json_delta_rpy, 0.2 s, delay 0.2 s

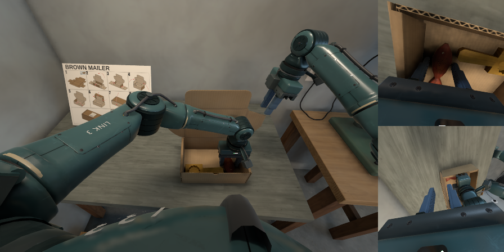R 588 -127 241, -6 16 -99, -96 -26 2, 29. L 479 -48 19, 0 0 -100, -25 97 0, 53. Base. Head 15 46. Camera 107 21 588, 67 18 -72, 26 -96 0

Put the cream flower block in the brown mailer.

{"left": {"position": {"x": -0.3, "y": 0.5, "z": 41.0}}}
